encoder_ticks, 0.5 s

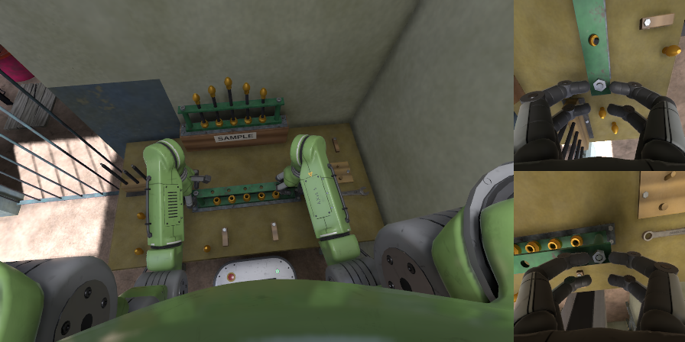R joints -6 -40 61 77 138 121 -119, 372 -167 122, 0 0 -100, -12 -99 0, 24, tips 18 -20 130, 18 20 131, -18 20 130, -18 -20 130. L joints -2 -12 16 105 126 140 119, 395 184 123, 0 0 -100, -99 16 0, 24, tips 18 20 131, 18 -20 130, -18 -20 131, -18 20 130. Torso joints 833. Base. Camera 93 -7 878, 43 -5 -90, -11 -99 0
1980,1589,2747,2924,3622,3427,696,24,18,-20,130,18,20,131,-18,20,130,-18,-20,130,2021,1916,2226,3242,3484,3643,3403,24,18,20,131,18,-20,130,-18,-20,131,-18,20,130,833,0,0,2048

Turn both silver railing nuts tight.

1988,1578,2765,2911,3628,3419,554,24,19,-20,130,18,20,130,-18,20,130,-18,-20,130,2023,1914,2218,3254,3480,3648,3539,24,18,20,131,18,-19,130,-18,-20,131,-18,20,130,833,0,0,2048
